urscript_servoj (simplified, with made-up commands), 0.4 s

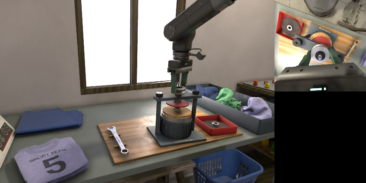R joints -20 40 83 0 57 2, 565 111 221, 0 0 -100, -30 95 0, 61. Torso joints 501. Base. Camera -19 618 423, 85 -45 -28, -47 -88 2
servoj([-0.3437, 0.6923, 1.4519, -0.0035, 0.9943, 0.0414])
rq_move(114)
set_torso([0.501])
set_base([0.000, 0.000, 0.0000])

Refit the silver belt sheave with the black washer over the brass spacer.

servoj([-0.3438, 0.6930, 1.4528, -0.0033, 0.9936, 0.0415])
rq_move(68)
